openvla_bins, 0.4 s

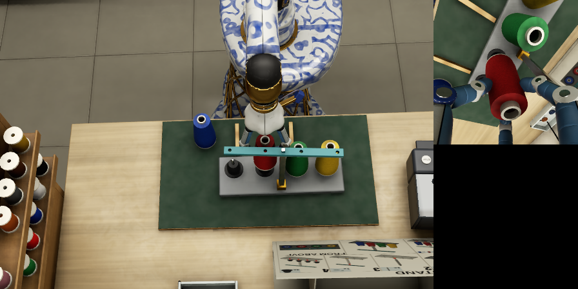R 111 -1 1468, 7 58 81, -1 81 -59, 39, tips 0 -28 146, 24 14 146, -23 13 146. Base. Camera 2401, -7 -43 -90

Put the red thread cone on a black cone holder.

130 140 156 128 128 128 44 128 128 128 128 128 128 128 128 128 128 128 128
